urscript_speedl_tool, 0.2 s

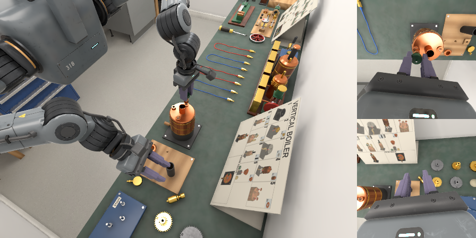R -59 522 179, 68 71 -21, -29 -1 -96, 33. L 18 547 493, 0 100 0, -60 0 -80, 26. Base. Camera 779, -2 82 57, 100 2 0

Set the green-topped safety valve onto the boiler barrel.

speedl(in_tool([0.000, 0.000, 0.000, 0.00, 0.00, 0.00]), a=5) # right
rq_move(166) # right
speedl(in_tool([-0.001, -0.001, 0.019, 0.00, 0.00, 0.00]), a=5) # left
rq_move(255) # left
set_base([0.000, 0.000, 0.00])
